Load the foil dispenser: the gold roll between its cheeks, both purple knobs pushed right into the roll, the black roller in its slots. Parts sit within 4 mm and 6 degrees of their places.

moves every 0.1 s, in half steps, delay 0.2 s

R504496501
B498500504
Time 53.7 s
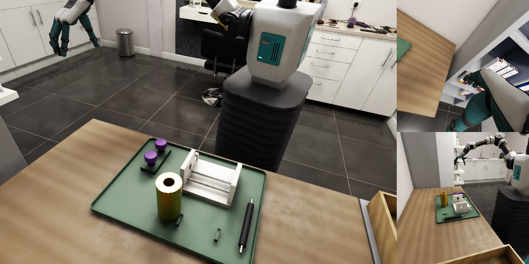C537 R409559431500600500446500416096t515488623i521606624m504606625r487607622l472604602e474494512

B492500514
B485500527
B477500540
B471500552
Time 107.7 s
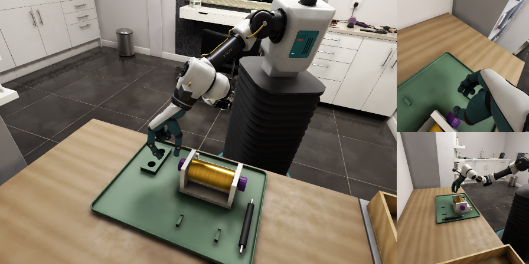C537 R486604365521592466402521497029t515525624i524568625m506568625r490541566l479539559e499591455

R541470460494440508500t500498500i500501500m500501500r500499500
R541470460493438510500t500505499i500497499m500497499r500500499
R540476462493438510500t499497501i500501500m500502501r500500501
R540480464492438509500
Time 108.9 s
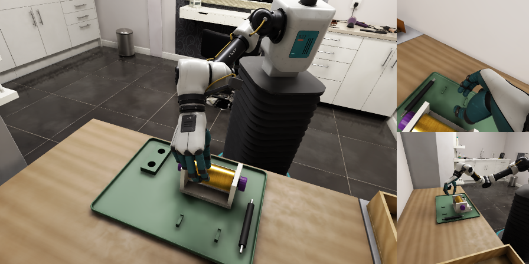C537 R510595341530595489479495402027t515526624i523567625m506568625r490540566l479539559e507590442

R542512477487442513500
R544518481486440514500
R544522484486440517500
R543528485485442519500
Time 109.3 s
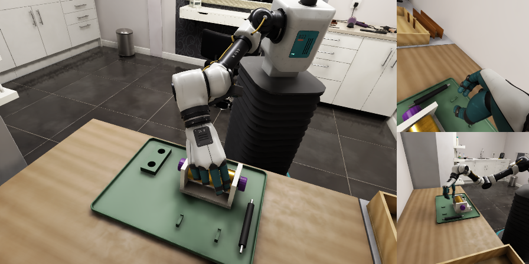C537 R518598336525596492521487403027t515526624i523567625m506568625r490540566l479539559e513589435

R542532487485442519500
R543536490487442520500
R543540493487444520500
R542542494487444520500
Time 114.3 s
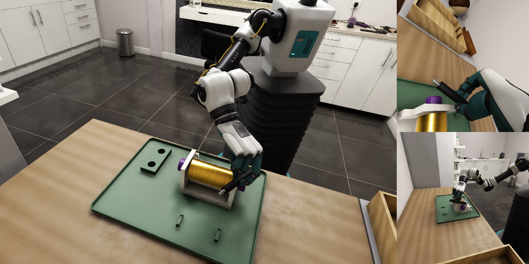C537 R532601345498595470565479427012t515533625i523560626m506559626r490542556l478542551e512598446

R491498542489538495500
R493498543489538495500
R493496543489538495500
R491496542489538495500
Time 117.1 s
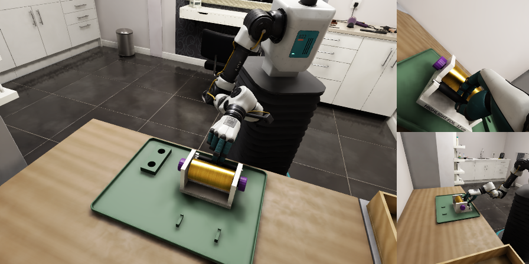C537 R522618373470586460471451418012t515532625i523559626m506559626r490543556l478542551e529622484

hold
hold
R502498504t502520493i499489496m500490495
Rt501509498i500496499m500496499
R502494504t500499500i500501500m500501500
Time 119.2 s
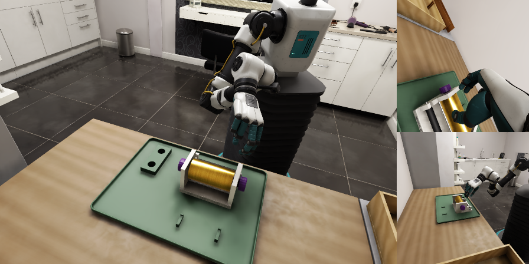C537 R534596367475592470525477406046t515516624i524577625m507577626r490540566l479540559e522613458

R526500472515466510500
R526504472515466510500
R526508472518466509500
R525512473518468509500
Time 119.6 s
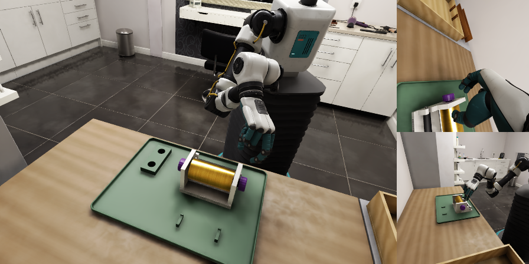C537 R539597361475594476549491413046t515516624i524577625m507577626r490540566l478539560e527609447

R525516473516468508500
R525522473515466510500
R526526472517466511500
R526528472517468511500
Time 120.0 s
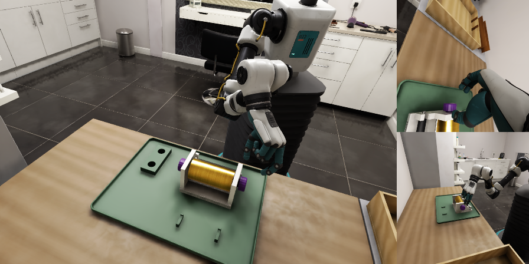C537 R544600354474595482569505427046t515516624i524577625m507577626r490540566l478539560e535606438

R525530473518468509500
R523532472518466509500
R522534474515468510500
R517542482510476507500
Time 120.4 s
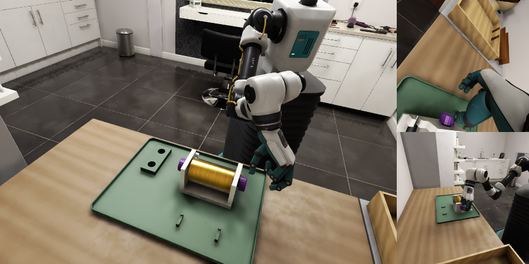C537 R549607348471595488583519447046t515516624i524577625m507577626r490540566l478539560e545602429

R509546494505486503500
R496538502
R489522505
R489510505
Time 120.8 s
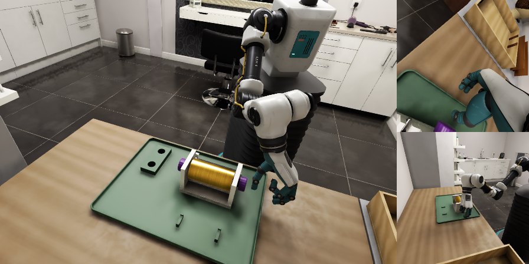C537 R551617345469595490589525462046t515516624i524577625m507577626r490540566l478539560e550599426

R498500503500500500500
hold
hold
R498496503
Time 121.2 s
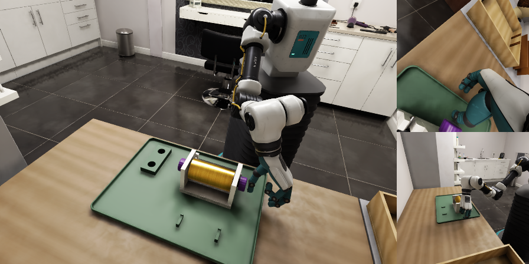C537 R549619345469595490589525462046t515516624i524577625m507577626r490540566l478539560e549600427

R494496506
R492496504
R495496504
hold
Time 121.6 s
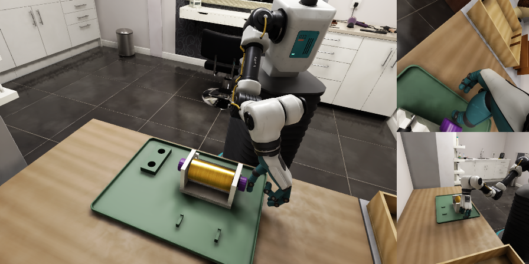C537 R549619346469595490589525462046t515516624i524577625m507577626r490540566l478539560e548600427

hold
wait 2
R504498501
R507498500
R507496500
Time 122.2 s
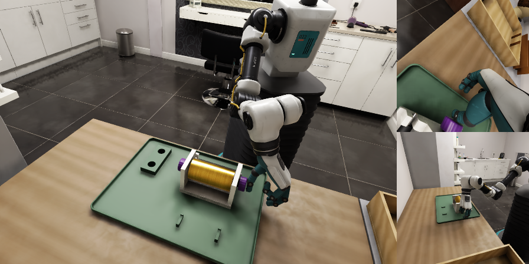C537 R548619346469594490589525462045t515517624i524577625m507577626r490540566l478539560e548600427

hold
R501496503
R498496503
R495496504
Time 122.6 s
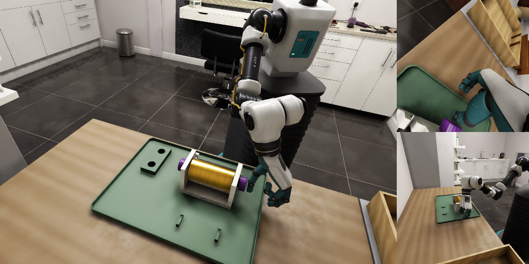C537 R549619345469595490589525462046t515516624i524577625m507577626r490540566l478539560e548600427

R497496505
hold
hold
hold
R503496502
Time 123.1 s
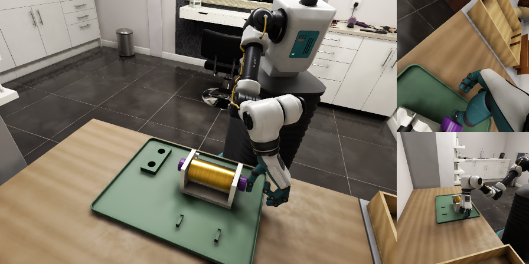C537 R548619346469595490589525462045t515517624i524577625m507577626r490540566l478539560e548600427

R507496500
hold
hold
R501496503
R498498503
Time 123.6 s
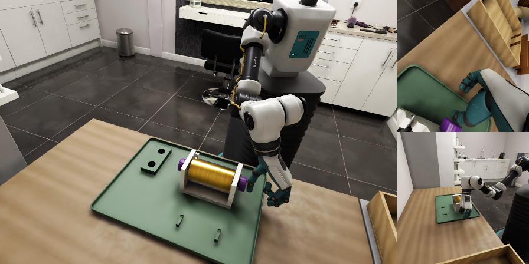C537 R549619346469595490589525462046t515516624i524577625m507577626r490540566l478539560e548600427

R495498504
R495496504
hold
hold
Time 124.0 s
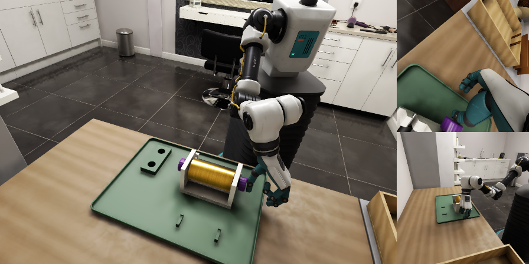C537 R548619346469595490589525462045t515517624i524577625m507577626r490540566l478539560e548600427

hold
R510494499
R519490496t500498500
R519470496t500499500
R511448498
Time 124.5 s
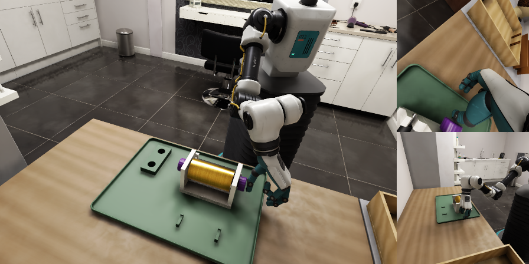C537 R549619346469595490589525462046t515517624i524577625m507577626r490540566l478539560e548600427

R504438501
R506444502
R503464502
hold
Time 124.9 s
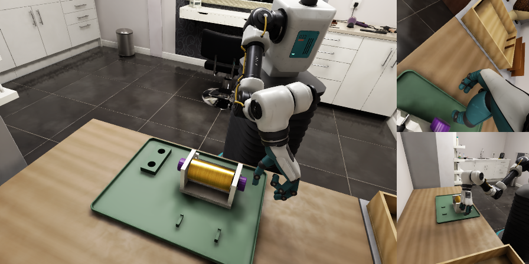C537 R551610345469595490589525462046t515516624i524577625m507577626r490540566l478539560e550596424

hold
hold
R512468508491502496500t500489500i500512500m500512500
R519438515481502492500t500486500i500515500m500515500
R526418519474502488500
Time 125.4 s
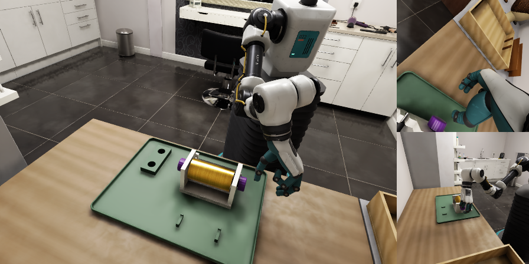C537 R551607345469595490589525462046t515516624i524577625m507577626r490540566l478539560e550595422

R527414520473502487500
R524420518476502486500i500501500
R521434516479502488500
R513460509
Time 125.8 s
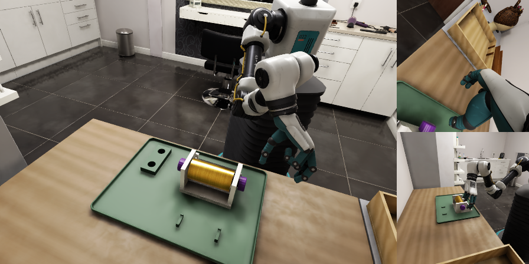C537 R556592347476594474590512458074t515503624i524592626m507592626r490540566l478539560e549596424

R507482504
hold
hold
hold
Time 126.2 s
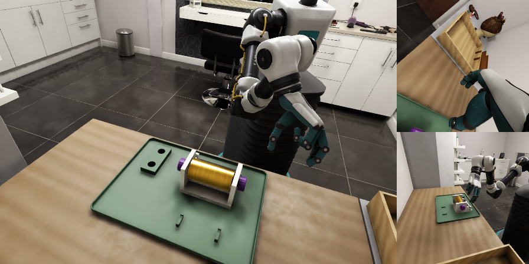C537 R559583349480592466590503456075t515502624i524592626m507592626r490540566l478539560e547596424

R501498503498500499500
hold
hold
hold
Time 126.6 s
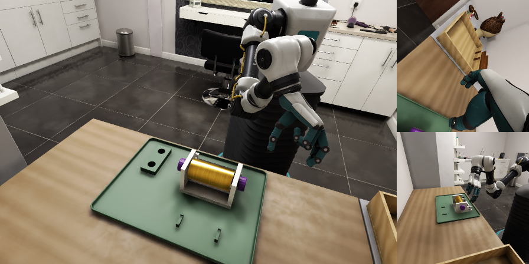C537 R559584349480592466590503456075t515502624i524592626m507592626r490540566l478539560e547596424

R503496502
hold
hold
hold
hold
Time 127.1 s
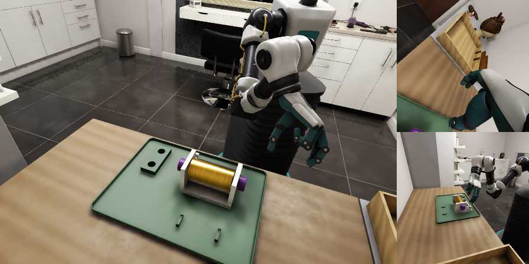C537 R559584348481592466590503456075t515502624i524592626m507592626r490540566l478539560e547596424

hold
hold
hold
hold
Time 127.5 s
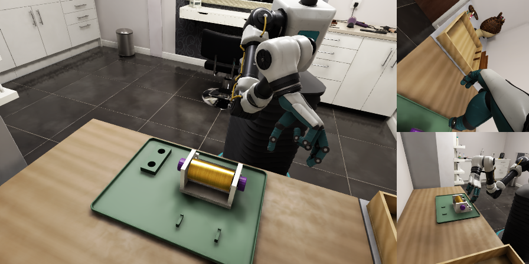C537 R559584348481592466590503456075t515502624i524592626m507592626r490540566l478539560e547596424

done
